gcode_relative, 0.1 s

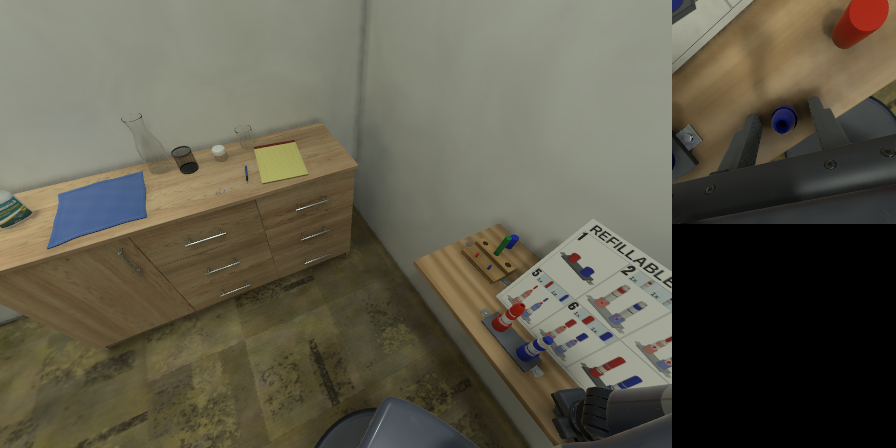R 334 -167 17, 20 -24 -95, -76 -65 0, 50. Base. Camera 4 198 732, 54 38 -75, 58 -81 0

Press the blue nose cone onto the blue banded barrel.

G91 G1 X-0.3 Y0.9 Z0.4 A0.0 B0.0 C0.0 S10.4
